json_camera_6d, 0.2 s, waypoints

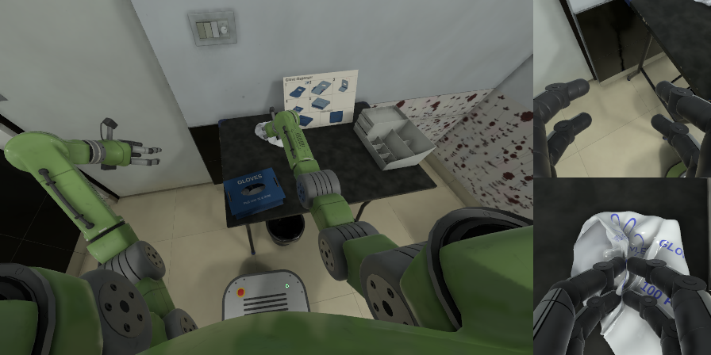R 13 -232 917, -25 -9 96, 92 -32 21, 0, tips 19 -3 148, 18 11 148, -18 7 148, -18 -8 148. L -404 -85 609, 22 -13 97, 95 26 -18, 60, tips 18 38 146, 18 -38 147, -18 -38 147, -18 38 147. Base. Head -7 56. Camera 1411, 0 -56 -83
{"right": {"position": [0.013, -0.232, 0.917], "rotation": [-0.286, -0.944, -0.163, 0.924, -0.317, 0.212], "gripper": 0.000, "thumb": [0.019, -0.003, 0.148], "index": [0.018, 0.011, 0.148], "middle": [-0.018, 0.007, 0.148], "ring": [-0.018, -0.008, 0.148]}, "left": {"position": [-0.404, -0.085, 0.609], "rotation": [0.233, -0.956, -0.179, 0.948, 0.264, -0.178], "gripper": 0.060, "thumb": [0.018, 0.038, 0.146], "index": [0.018, -0.038, 0.147], "middle": [-0.018, -0.038, 0.147], "ring": [-0.018, 0.038, 0.147]}, "base": [0.000, 0.000, 0.000], "head": [-0.118, 0.979]}

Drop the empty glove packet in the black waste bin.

{"right": {"position": [0.013, -0.234, 0.914], "rotation": [-0.290, -0.943, -0.165, 0.922, -0.322, 0.215], "gripper": 0.000, "thumb": [0.019, 0.025, 0.130], "index": [0.018, -0.027, 0.123], "middle": [-0.018, -0.030, 0.122], "ring": [-0.018, 0.030, 0.122]}, "left": {"position": [-0.404, -0.086, 0.609], "rotation": [0.229, -0.958, -0.173, 0.949, 0.259, -0.180], "gripper": 0.060, "thumb": [0.018, 0.039, 0.147], "index": [0.018, -0.038, 0.147], "middle": [-0.018, -0.038, 0.147], "ring": [-0.018, 0.038, 0.147]}, "base": [0.000, 0.000, 0.000], "head": [-0.116, 0.979]}
